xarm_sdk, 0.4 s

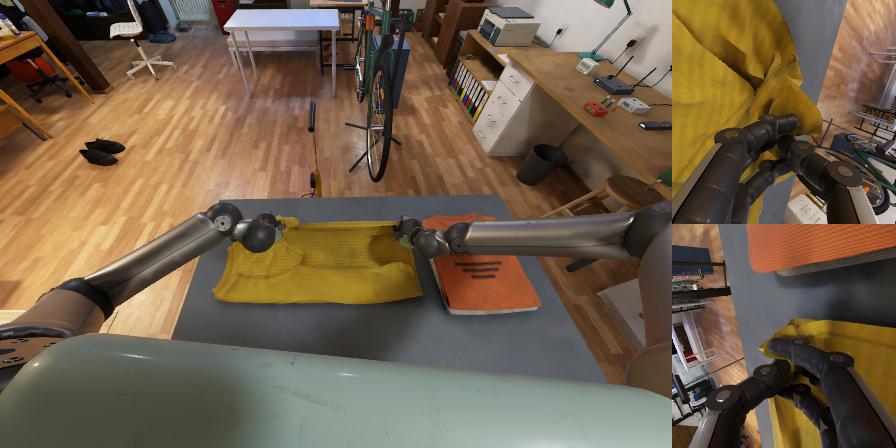R 604 -185 58, 70 10 -71, -71 -9 -70, 0, tips 0 -3 144, 23 -4 143, 0 14 148, -23 -3 143. L 534 254 115, 63 20 -75, 71 23 66, 0, tips 0 3 144, 23 4 143, 0 -14 149, -23 5 143. Base. Head 5 55. Camera 127 7 735, 57 5 -82, 9 -100 0
right.set_servo_cartesian([603.9, -184.7, 57.6, -135.4, 0.2, -82.1])
right.set_gripper_position(0)
right.move_thumb(0.0, -2.9, 143.5)
right.move_index(23.0, -4.0, 142.7)
right.move_middle(0.0, 14.0, 148.0)
right.move_ring(-23.0, -3.5, 143.3)
left.set_servo_cartesian([533.5, 254.2, 115.2, 138.6, 0.3, 107.8])
left.set_gripper_position(0)
left.move_thumb(0.0, 3.0, 143.5)
left.move_index(23.0, 4.2, 143.0)
left.move_middle(0.0, -13.5, 148.7)
left.move_ring(-23.0, 4.8, 143.1)
base.move(0.0, 0.0, 0.0)
head.move(5.0, 54.9)

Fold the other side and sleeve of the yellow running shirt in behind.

right.set_servo_cartesian([589.7, -186.7, 53.6, -129.5, 0.4, -82.2])
right.move_thumb(0.0, 9.9, 136.3)
right.move_index(23.0, -4.4, 142.5)
right.move_middle(0.0, 0.1, 142.8)
right.move_ring(-23.0, -4.9, 142.8)
left.set_servo_cartesian([493.1, 249.6, 87.6, 133.7, 0.0, 117.0])
left.move_thumb(0.0, -10.3, 135.6)
left.move_index(23.0, 4.7, 142.2)
left.move_middle(0.0, 3.6, 142.6)
left.move_ring(-23.0, 6.1, 142.3)
base.move(0.0, 0.1, 0.0)
